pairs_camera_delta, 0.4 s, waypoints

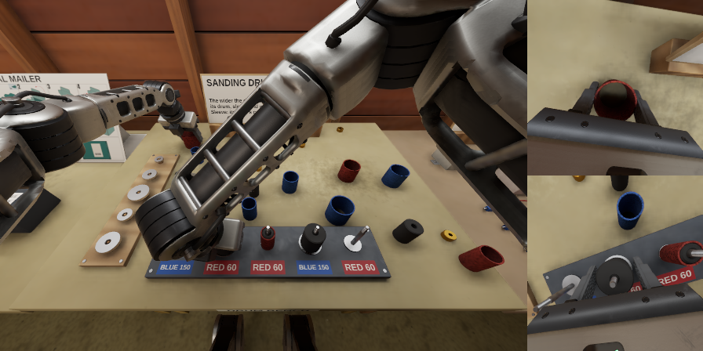R -88 132 388, 5 38 92, 99 10 -9, 62. L -275 -145 672, 5 38 92, 99 9 -9, 57. Base. Head 0 47. Camera 1260, 0 -68 -73

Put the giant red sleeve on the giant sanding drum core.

R: position x=+0 y=+0 z=+1 rotation rx=+0.0 ry=-0.1 rz=+0.0 | L: position x=+1 y=-3 z=-4 rotation rx=+0.0 ry=-0.2 rz=-0.2 grip=-3 | base forward=+0 left=+0 turn_left=+0.0
